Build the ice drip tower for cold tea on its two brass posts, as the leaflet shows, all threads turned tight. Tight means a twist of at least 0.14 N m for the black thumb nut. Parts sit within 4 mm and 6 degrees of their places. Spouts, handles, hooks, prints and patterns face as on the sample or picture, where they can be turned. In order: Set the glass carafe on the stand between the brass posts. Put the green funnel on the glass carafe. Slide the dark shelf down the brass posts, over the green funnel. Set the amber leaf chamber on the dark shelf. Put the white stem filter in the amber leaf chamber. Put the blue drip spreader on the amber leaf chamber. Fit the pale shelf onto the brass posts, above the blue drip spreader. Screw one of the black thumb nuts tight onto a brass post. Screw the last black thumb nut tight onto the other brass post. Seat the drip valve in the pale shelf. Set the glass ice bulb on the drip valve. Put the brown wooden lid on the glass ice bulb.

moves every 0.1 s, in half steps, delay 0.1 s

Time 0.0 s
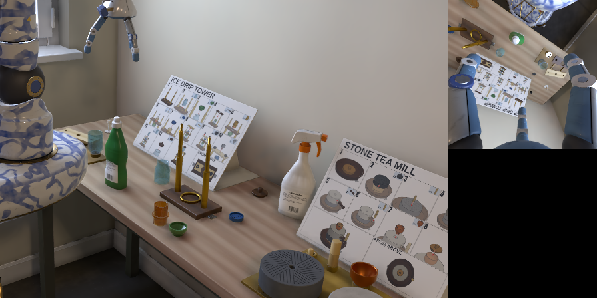C523 R437596637500600500433500574142t500418647i571541647m429541647e396518568

hold
R506512500500510500500t500506500i495497500m505497500
R518530498500524500500t500512500i490494500m510494500
R529548497498538499500t500511500i490494500m510494500
R537562496500548500500t500509499i491495499m509495499
R542570496500554500500t500506500i491495500m509495500
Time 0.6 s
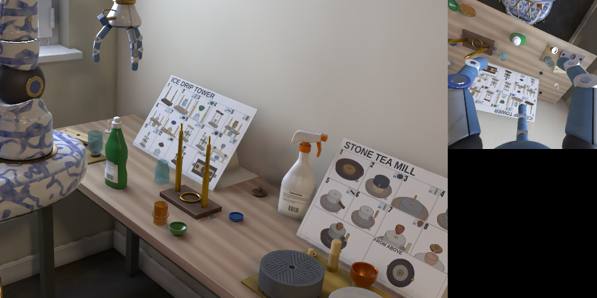C523 R440602637500600500446500584126t500429647i562535647m438535647e398518571

R542572496500556500500t500505500i490495500m510495500
R542570496501554498500t500506500i490494500m510494500
R542570496501556498500t500507500i490494500m510494500
R542570496501556498500t500508500i490494500m510494500
R542570496501554498500t500508500i490494500m510494500
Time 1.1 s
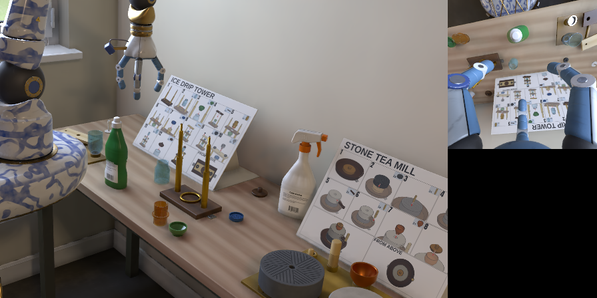C523 R452621636499600500496500600098t500439647i547527647m453527647e407520581

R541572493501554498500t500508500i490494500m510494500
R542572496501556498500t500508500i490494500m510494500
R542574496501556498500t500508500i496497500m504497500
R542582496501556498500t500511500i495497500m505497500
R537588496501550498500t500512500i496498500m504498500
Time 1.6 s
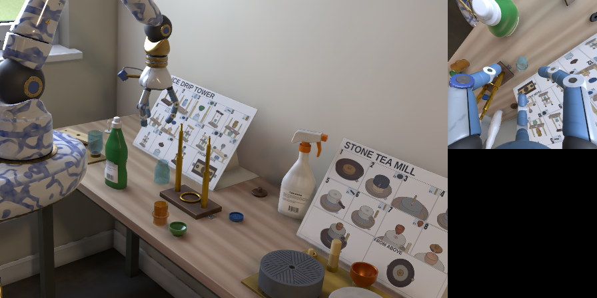C523 R463641635500600500546500589068t500451647i534519647m466519647e418527593

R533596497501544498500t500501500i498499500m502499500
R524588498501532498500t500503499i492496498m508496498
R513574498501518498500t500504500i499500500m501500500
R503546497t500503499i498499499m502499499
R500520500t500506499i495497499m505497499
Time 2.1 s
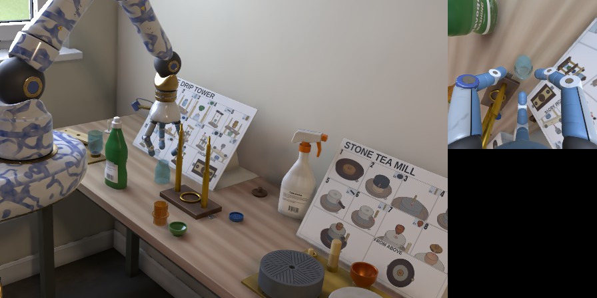C523 R471666634500600499575500567052t500462646i528516646m472516646e430538606

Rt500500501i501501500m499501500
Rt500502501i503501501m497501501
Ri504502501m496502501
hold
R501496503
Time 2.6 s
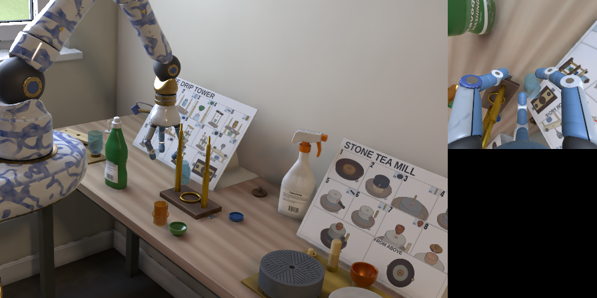C523 R471667634500600500574500567052t500465647i529517647m471517647e431539607

R512486521499498502500
R524476545499496502500
R534466565500494500500
R541458576500494500500
R544456579500494500500
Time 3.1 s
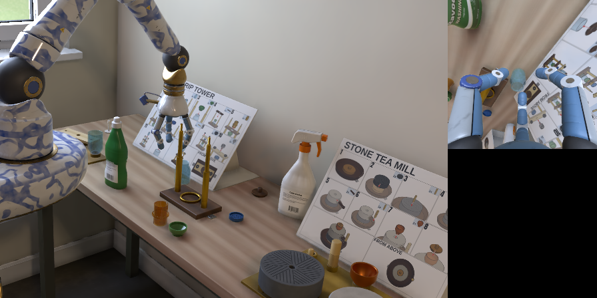C523 R475662643500600500572501569053t500465647i530517647m470517647e431541609

R541460576501494498500
R534476567503494499500
R527498550
R519528530500498500500
R509550516
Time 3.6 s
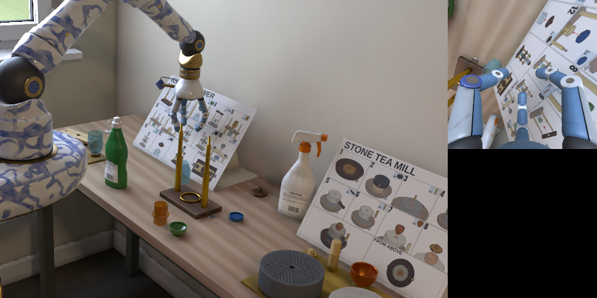C523 R486655662499600500569501572053t500465647i530517647m470517647e434549616

R502558505
R500552500
R500530500
Rm499502500
hold
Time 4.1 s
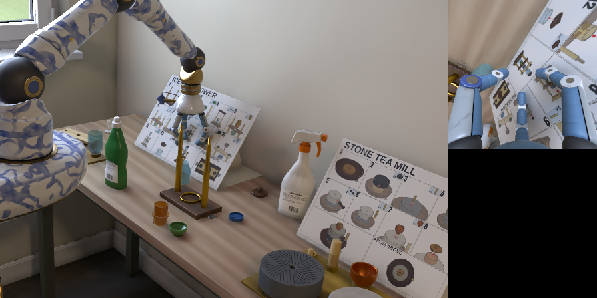C523 R487667663500600499569501573052t500465647i530517647m470516646e438557620

hold
Rm499502501
R500498489
R499490461500506500500
R499486432500512500500m501500500
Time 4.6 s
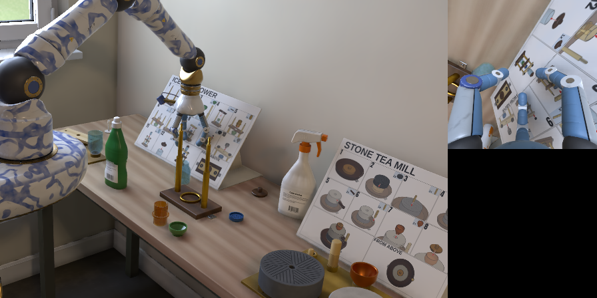C523 R486667663500600500569500573054t500465647i530517647m469518647e438556620

R498490404500518500500e492456461
R497500399500520500500e496462463
R498510416500516500500m500499500e502476469
R500514441500510500500e507488479
R500508470
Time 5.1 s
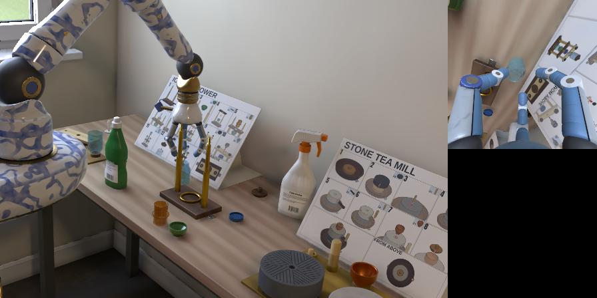C523 R486666640500600501579499562053t500465647i530517647m470518647e437546610

hold
hold
hold
R501520498t500504500i497498500m504498500
R503538497499502502500t500504499i496498499m505497499
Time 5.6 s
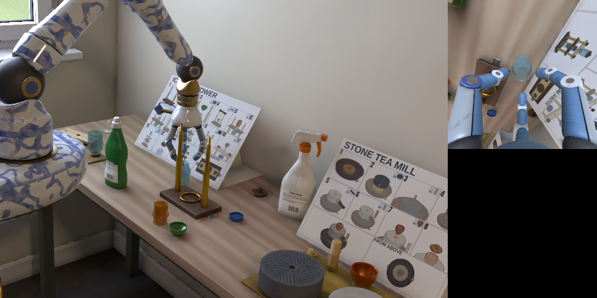C523 R486668637500600500580499561053t500465647i530517647m470517647e438546609

R503540499t500502500i498499500m502499500
R501530498500500500500t500502499i498499499m503498499
R500516500t500505499i494497499m507496498
Rt500501500i499499500m502499500
R500500500t500504499i495497499m505497499
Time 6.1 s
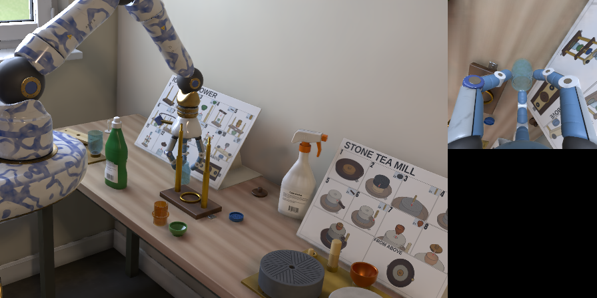C523 R486676636499600500580500560040t500471646i524514646m476513646e442551611

Rt500498501i502501501m497502501
Rt500501501i500500501m501500501
Rt500503501i498499501m503499501
Rt500505500m504498500
Rt500505500i496498500m505497500
Rt500501500i498499500m504497500
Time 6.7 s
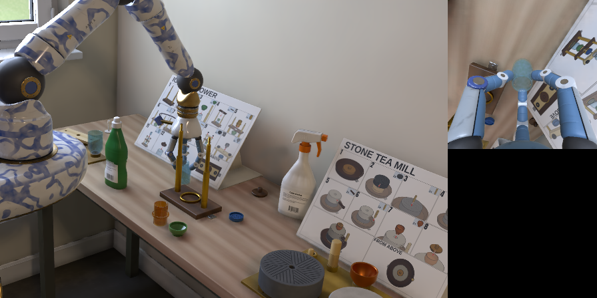C523 R486676636500600500580500560034t500475647i522513647m479512647e442551611

Ri500499500m504497500
Rt500505498i495497498m504498498
Rt500510496i489494495m509495495
R500496500t500512495i487493494m510494494
R501470498500504500500t500510496m510494495
R504444495500510500500
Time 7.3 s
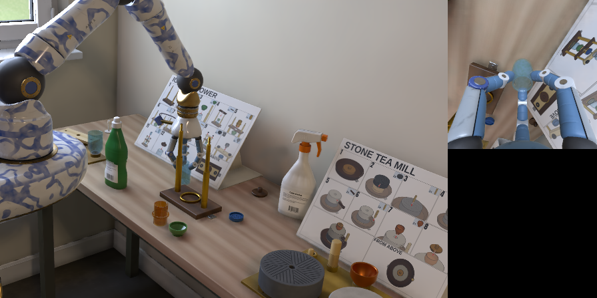C523 R486675636500600500580500560030t500476646i521512646m482511646e442550611

R508432488500528500500
R513434481498546499500t500511496i487491494m512493494
R515444476498558499500t500512495i485490493m513492493
R516458474500564500500t500513495i484490492m515491492
R518470473500566500500
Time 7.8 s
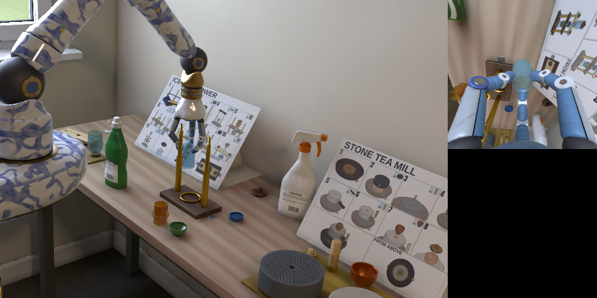C523 R489660633500600500595500532029t500477646i521512646m482511646e435542607

R521478471500568500500
R519482471500568500500i484490492
R518486473498568499500
R518490473499566497500
R518494473499566497500
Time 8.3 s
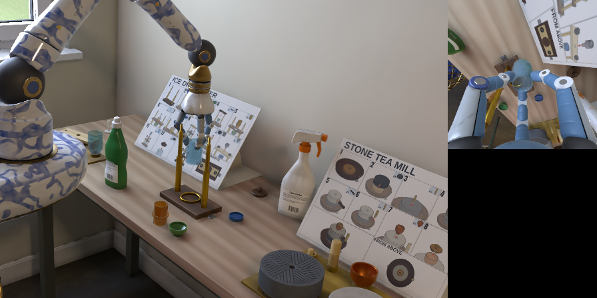C523 R494654625499600500595501470029t500477646i521512646m483511646e433541607

R519496471500566500500
R518500473500566500500
R518506473499566497500
R518514473499564497500
R516526474500562500500
